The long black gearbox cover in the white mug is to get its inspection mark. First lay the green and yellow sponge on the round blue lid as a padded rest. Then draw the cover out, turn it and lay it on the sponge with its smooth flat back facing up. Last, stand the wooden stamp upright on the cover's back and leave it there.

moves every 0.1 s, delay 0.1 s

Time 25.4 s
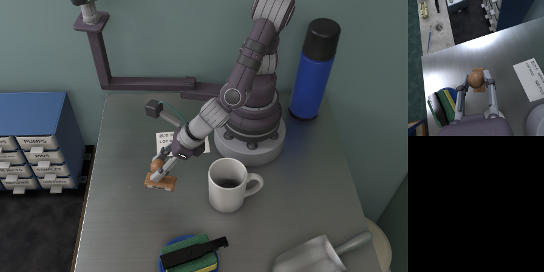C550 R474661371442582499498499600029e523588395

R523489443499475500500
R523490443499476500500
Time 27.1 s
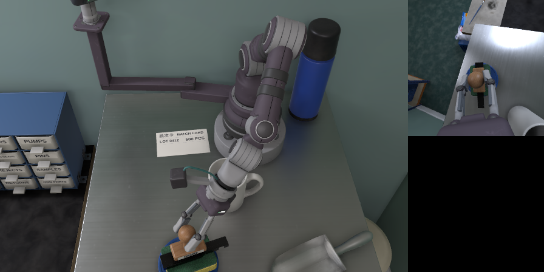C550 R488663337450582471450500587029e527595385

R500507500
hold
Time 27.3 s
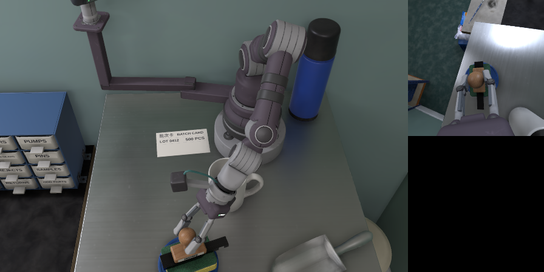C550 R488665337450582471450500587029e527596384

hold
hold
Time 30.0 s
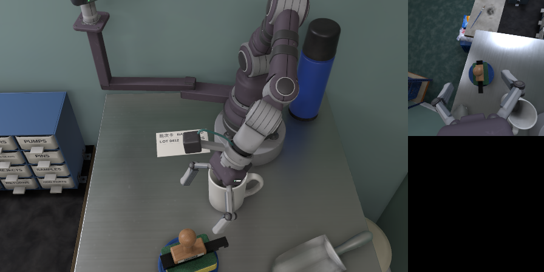C550 R493645340450582471450500587092e528588396

hold
hold
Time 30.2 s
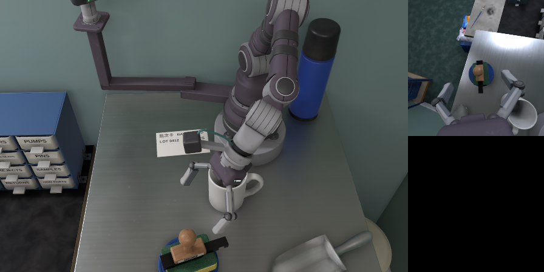C550 R493645340450582471450500587092e528588396

done
